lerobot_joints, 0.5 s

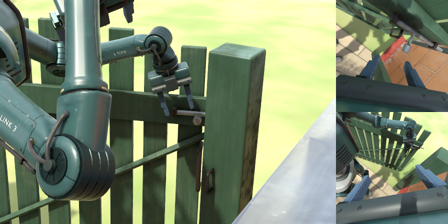R joints 59 59 1 132 -55 96 -21, 280 -189 1333, 23 73 -65, 94 1 34, 110. L joints 51 30 -44 89 -140 96 -66, 574 219 1002, 32 5 -95, 93 -20 30, 60. Torso joints 501. Camera 116 -1176 1561, 27 89 -36, 96 -28 3
{"right_j1.pos": 59.3, "right_j2.pos": 59.0, "right_j3.pos": 1.5, "right_j4.pos": 131.6, "right_j5.pos": -55.0, "right_j6.pos": 96.4, "right_j7.pos": -20.6, "right_grip.pos": 100, "left_j1.pos": 50.8, "left_j2.pos": 30.3, "left_j3.pos": -44.0, "left_j4.pos": 88.5, "left_j5.pos": -139.6, "left_j6.pos": 95.6, "left_j7.pos": -65.7, "left_grip.pos": 55, "t1.pos": 501.5}

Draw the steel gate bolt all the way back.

{"right_j1.pos": 59.3, "right_j2.pos": 59.0, "right_j3.pos": 1.5, "right_j4.pos": 131.6, "right_j5.pos": -55.0, "right_j6.pos": 96.4, "right_j7.pos": -20.6, "right_grip.pos": 100, "left_j1.pos": 65.5, "left_j2.pos": 20.9, "left_j3.pos": -60.3, "left_j4.pos": 66.9, "left_j5.pos": -140.5, "left_j6.pos": 96.0, "left_j7.pos": -78.0, "left_grip.pos": 55, "t1.pos": 501.5}
